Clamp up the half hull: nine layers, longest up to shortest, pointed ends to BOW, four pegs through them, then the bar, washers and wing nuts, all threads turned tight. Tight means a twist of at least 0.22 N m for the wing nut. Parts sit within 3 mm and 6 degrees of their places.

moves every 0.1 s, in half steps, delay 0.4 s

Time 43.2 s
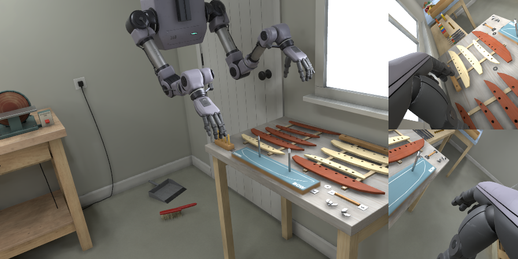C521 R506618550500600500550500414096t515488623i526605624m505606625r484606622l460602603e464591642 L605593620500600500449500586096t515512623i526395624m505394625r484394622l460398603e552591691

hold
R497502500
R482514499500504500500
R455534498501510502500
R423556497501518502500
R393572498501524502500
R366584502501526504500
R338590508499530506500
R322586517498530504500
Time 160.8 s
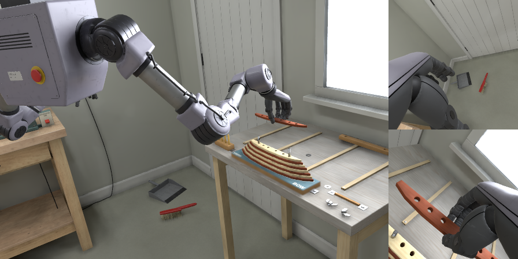C521 R564614549501600500577500564019t515529624i522564625m505563625r488562622l470559610e497582469 L359591626500600501455501410096t515512623i526395624m505394625r484394622l461400604e309587549

B496514490
hold
hold
Rt506541480i498475489r501492497
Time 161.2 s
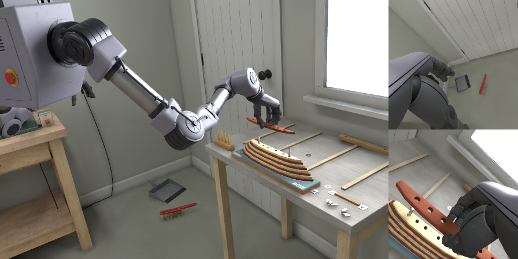C521 R554614541501600500581500558019t515529624i522564625m505563625r488562622l470559610e481582465 L354591632500600501450501414096t515512623i526395624m505394625r484394622l461400604e299587558

hold
hold
hold
R508514507
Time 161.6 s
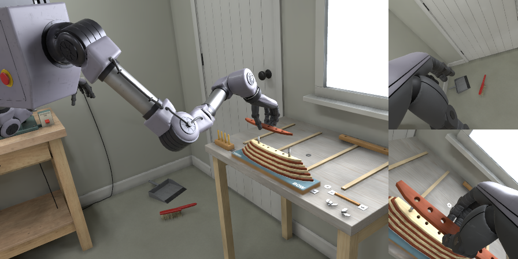C521 R553614540501600500582500558019t515529624i522564625m505563625r488562622l470559610e480582465 L354591632500600501449501414096t515512623i526395624m505394625r484394622l461400604e298587558

R517530515501498502500
R529548523
R534554527501498502500
R526550523501498502500
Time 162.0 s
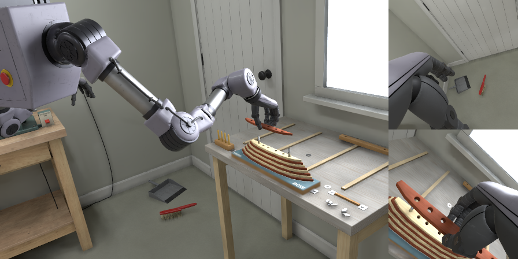C521 R553615540501600500582500558019t515529624i522564625m505563625r488561621l470559610e480583466 L354591632500600501449501414096t515512623i526395624m505394625r484394622l461400604e298587558

R516538513
R507520502
R503508500
hold
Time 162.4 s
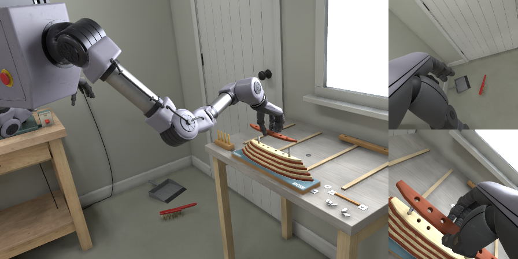C521 R559625545498600501581501559019t515529624i522564625m505563625r488561621l470559610e480582476 L354591632500600501449501414096t515512623i526395624m505394625r484394622l461400604e298587558

hold
R500510500502498499500
R501520502
R500522500
R501514502
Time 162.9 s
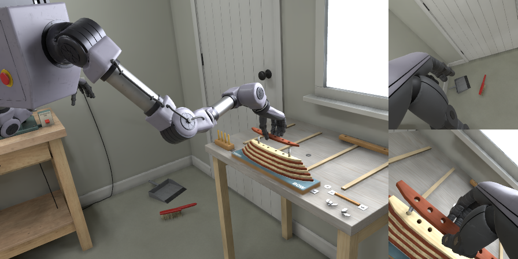C521 R560628546499600501581501559019t515529624i522564625m505563625r488561621l470559610e479583477 L354591632500600501449501414096t515512623i526395624m505394625r484394622l461400604e298587558

R500510500
R500508500
R500506500
hold
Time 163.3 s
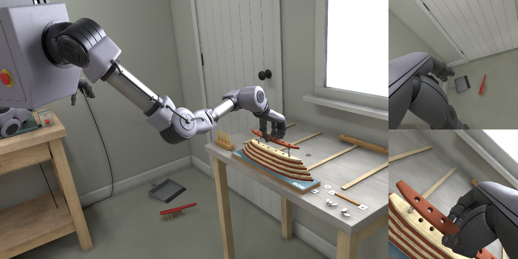C521 R560631546499600501580500560019t515529624i522564625m505563625r488561621l470559610e479583478 L354591632500600501449501414096t515512623i526395624m505394625r484394622l461400604e298587558

hold
R504508502497500505500
R507514502493500511500
R505514503495500509500
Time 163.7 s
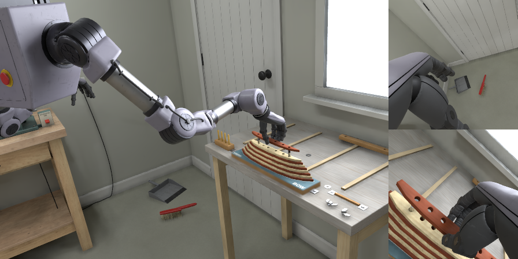C521 R560633546499600501580500560019t515529624i522564625m505563625r488561621l470559610e478583479 L354591632500600501449501414096t515512623i526395624m505394625r484394622l461400604e298587558

R502516503497500505500m500488495
R500518500500500500500
R499516498503500495500
R496518498505500491500
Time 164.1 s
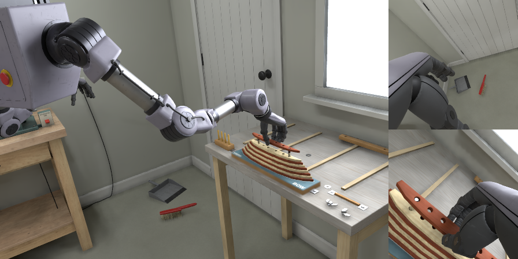C521 R561635546495600498580505560019t515529624i522564625m505562625r488561621l470559610e480581483 L354591632500600501449501414096t515512623i526395624m505394625r484394622l461400604e298587558

R496518498505500491500
R496512498
R499504498502500496500
hold
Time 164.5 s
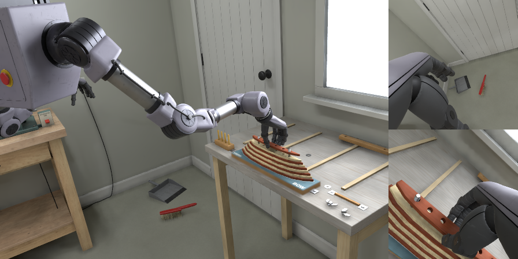C521 R561638546496600499580504560019t515529624i522564625m505562625r488561621l470559610e478582482 L354591632500600501449501414096t515512623i526395624m505394625r484394622l461400604e298587558

R500500500500500500500
R500500500
Rt504533487i498481493m500491497r500495498
Rt501512497i500493498m500497499r500498499
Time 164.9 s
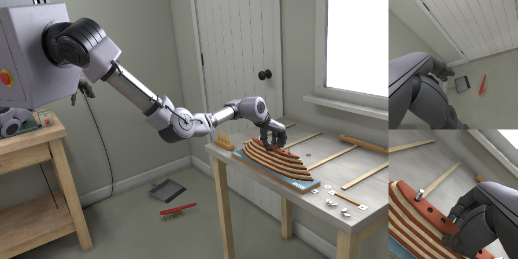C521 R560640546500600501580499560019t515529624i522564625m505562625r488561621l470559610e477584481 L354591632500600501449501414096t515512623i526395624m505394625r484394622l461400604e298587558

Rt500499500i500501500m500501500r500501500
Rl500501500
Ri500501500m500501500r500501500l500502500
Rt500500499r500501500
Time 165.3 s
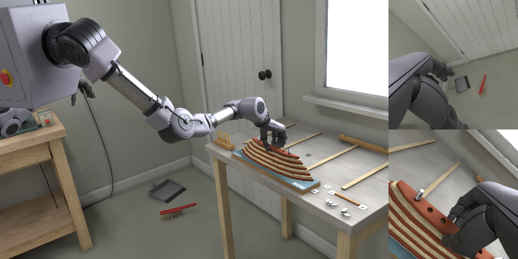C521 R560640546500600501580500560020t515528624i522564625m505563625r488561621l470559610e477584481 L354591632500600501449501414096t515512623i526395624m505394625r484394622l461400604e298587558

Rt500498500i500502500m500503500r500503500l499504500
Rt500493500i501507500m500507500r499508500l498507500
Ri501508500m500507500r499508500l498510500
Rt500497500i500505500m500504500l498508500
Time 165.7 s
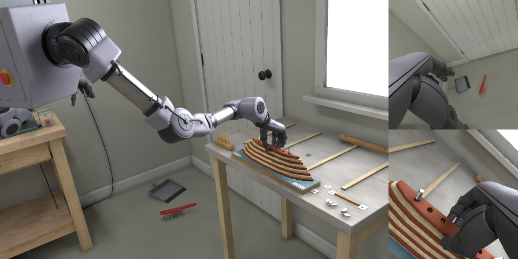C521 R560640546500600501580500560024t515526624i522566625m505565625r488563621l469560610e477584481 L354591632500600501449501414096t515512623i526395624m505394625r484394622l461400604e298587558

R500498500t500501500i500501500l499506500
R500484500i500498500
R500468500l500501500
R500462500
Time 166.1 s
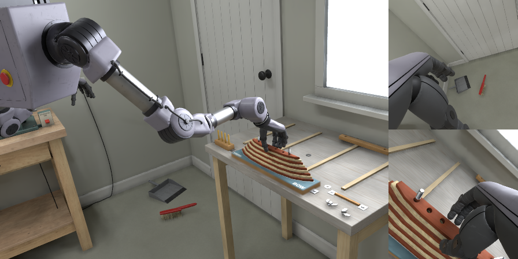C521 R560640546500600501580500560037t515520624i523574625m505571626r487571621l467570610e477584481 L354591632500600501449501414096t515512623i526395624m505394625r484394622l461400604e298587558

R500468500i500499500
R500480500
hold
hold
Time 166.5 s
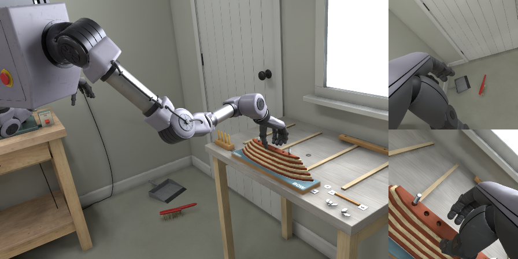C521 R560635546500600501580499560035t515522624i523572625m505571626r487571621l467572610e478583479 L354591632500600501449501414096t515512623i526395624m505394625r484394622l461400604e298587558

hold
Rt499499501i500502501m500499499
Rt499492501i501510502m500491494r500495498l500499500
Rt500480502i502522502m500476477r501481487l503485495
Rt500472499i502528499m500476462r502470467l506470481
Rt500474497i502523497m500484462r501475453l506469463
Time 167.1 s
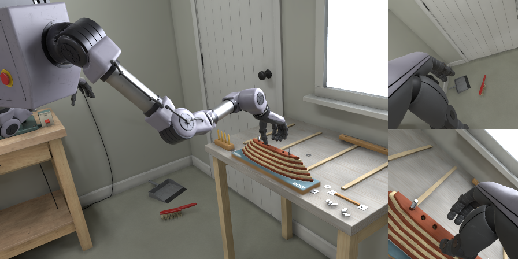C521 R560633546500600501580500560034t515522624i523571625m505571625r487571621l467572610e478583478 L354591632500600501449501414096t515512623i526395624m505394625r484394622l461400604e298587558

Rt500484497m500495476r500490462l503481459
Rm500498490r500498482
Rm500499494r500499493
Rm500500495r500500496l500500495
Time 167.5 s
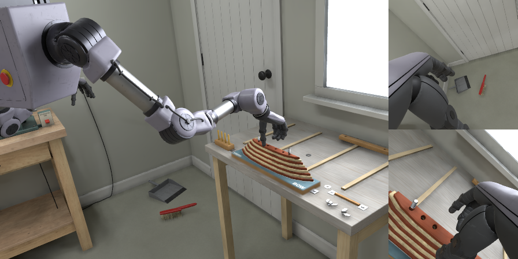C521 R560633546500600501580500560057t515499626i525597627m505546594r489545598l471548598e478583478 L354591632500600501449501414096t515512623i526395624m505394625r484394622l461400604e298587558

R492502509500498500500t501503501i500497501l500501496
R477504523500494500500t500506501i499493501
R460506542500490500500t500509501i499490501
R443508560500486500500t500511501i499490500
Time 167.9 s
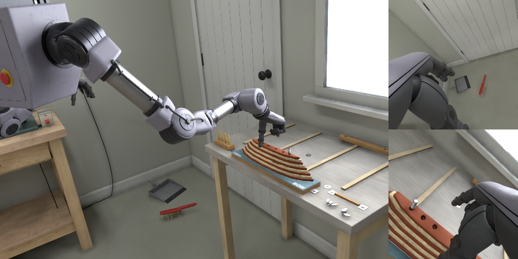C521 R560633546500600501580500560071t515488623i526605625m505543577r489539569l473537563e478583478 L354591632500600501449501414096t515512623i526395624m505394625r484394622l461400604e298587558

R436510571500482500500t500511500i499491500
R432510575500482500500t500511500i499490500
R433510573499482498500t500511500i499489500
R432510572499482498500t500511500i499489500
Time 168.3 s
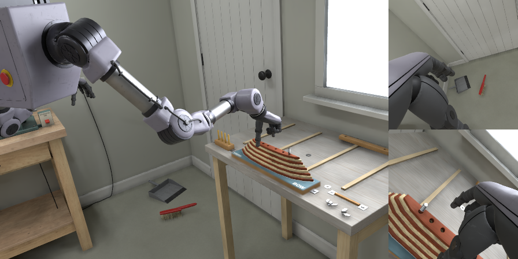C521 R555634552500600501577500564059t515496624i525596626m505544574r489540566l473538559e474585482 L354591632500600501449501414096t515512623i526395624m505394625r484394622l461400604e298587558

R434510571498482501500t500511500i499490500
R434510571498482501500t500510500i499490500
R443508560500486500500t500508500i499489500
R456506548500490500500t500507500i500494500
